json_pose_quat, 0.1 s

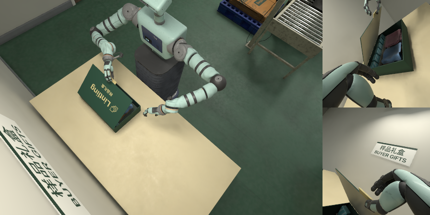R 488 23 263, 34 62 -70, 69 34 64, 20, tips 13 23 104, 18 55 105, 3 56 105. L 453 338 167, 6 -6 -100, -66 75 -8, 49, tips 13 -8 105, 18 -70 105, 3 -70 105. Base. Camera 782 624 1257, -34 -23 -91, -68 73 7
{"right": {"position": [0.488, 0.023, 0.263], "rotation": [0.011, 0.424, 0.820, 0.384], "gripper": 0.020, "thumb": [0.013, 0.023, 0.104], "index": [0.018, 0.055, 0.105], "middle": [0.003, 0.056, 0.105]}, "left": {"position": [0.453, 0.338, 0.167], "rotation": [0.016, -0.354, 0.934, -0.039], "gripper": 0.049, "thumb": [0.013, -0.008, 0.105], "index": [0.018, -0.070, 0.105], "middle": [0.003, -0.070, 0.105]}, "base": [0.000, 0.000, 0.000]}

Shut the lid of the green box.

{"right": {"position": [0.472, 0.023, 0.245], "rotation": [0.027, 0.409, 0.827, 0.384], "index": [0.018, 0.055, 0.104]}, "left": {"thumb": [0.013, -0.009, 0.105]}}
